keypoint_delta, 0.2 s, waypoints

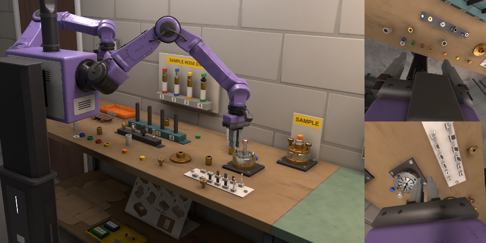R 213 517 1380, 1 100 0, -86 0 -52, 14. L -333 338 1757, 0 100 0, 85 0 -53, 94. Base. Camera 646, 1 30 95, 100 -2 0

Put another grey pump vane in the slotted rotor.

R453544470494499508505499495 L501500500 B500500500
